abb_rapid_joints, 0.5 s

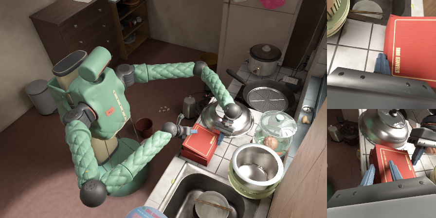R joints 101 39 -98 123 -107 38 -7, 685 80 328, 33 69 -64, 89 0 46, 40. L joints 84 42 -79 91 -65 69 -49, 853 103 289, -4 -64 -77, -100 6 0, 0. Torso joints 462. Base. Camera 1101 -789 1537, -40 57 -72, 86 51 -7
T_ROB_R: MoveAbsJ [101.0,38.9,-98.0,122.6,-106.9,37.9,-6.5], vmax, fine, tool0;
T_ROB_R: g_MoveTo 40.1;
T_ROB_L: MoveAbsJ [84.2,42.4,-78.7,91.4,-65.4,69.2,-48.9], vmax, fine, tool0;
T_ROB_L: g_MoveTo 0.0;
Set_torso [461.6];
Set_base [0.0,0.0,0.0];

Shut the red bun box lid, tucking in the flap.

T_ROB_R: MoveAbsJ [99.9,38.3,-98.1,119.6,-87.9,39.3,-13.0], vmax, fine, tool0;
T_ROB_R: g_MoveTo 39.9;
T_ROB_L: MoveAbsJ [84.1,42.4,-78.7,91.3,-65.4,69.2,-49.0], vmax, fine, tool0;
Set_torso [462.5];
Set_base [0.0,0.1,0.0];
